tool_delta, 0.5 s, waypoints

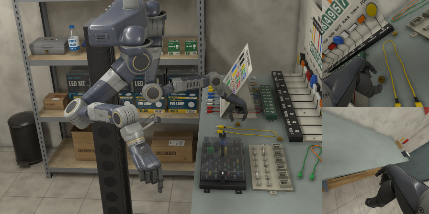R -72 852 1212, 0 100 1, 56 1 -83, 50, tips 15 2 124, 15 91 126, 6 43 74, -10 40 66, -21 39 59. L 325 1007 1936, 0 100 0, -100 0 -3, 22, tips 15 -21 124, 15 -72 125, 6 -44 74, -10 -40 66, -22 -39 60. Base. Camera 1035, -2 43 90, 100 5 0

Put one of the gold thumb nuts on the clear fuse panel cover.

R500500500500500500501t500500500i500500500m500500500l500500500 L503501519500500500499t500500500i499499500m500500500r500500500l500500500 B500500500
